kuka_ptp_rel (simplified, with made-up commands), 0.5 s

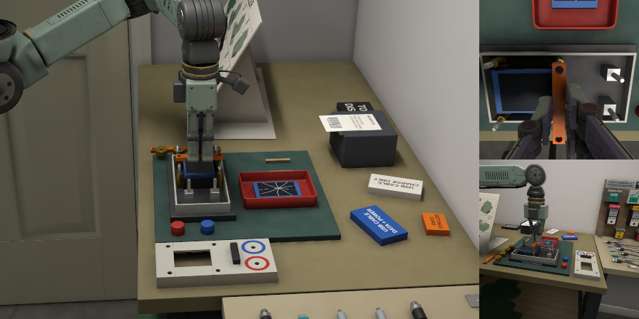R joints -6 113 78 105 65 95 -79, 511 -354 104, 0 0 -100, -41 -91 0, 12. Torso joints 542. Camera -84 -1502 767, 45 76 -47, 87 -50 2

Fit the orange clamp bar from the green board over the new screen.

PTP_REL {A1 -0.01, A2 -0.64, A3 1.08, A4 0.92, A5 0.86, A6 -1.11, A7 -0.85}
GRIP(0.3)
